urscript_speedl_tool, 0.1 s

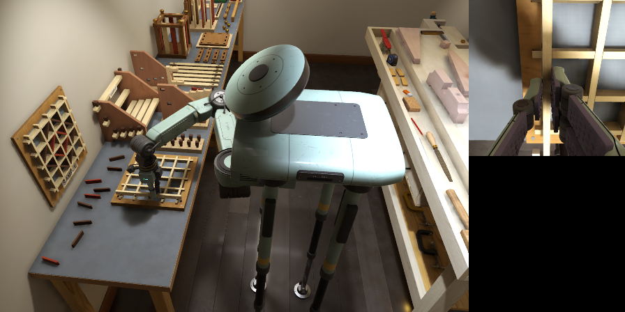R -336 1065 943, 0 100 0, 11 0 99, 9. Base. Camera 1133, -1 68 74, 100 1 0

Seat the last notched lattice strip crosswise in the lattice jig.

speedl(in_tool([0.000, 0.000, 0.000, 0.00, 0.00, 0.00]), a=5)
rq_move(255)
set_base([0.000, 0.000, 0.00])
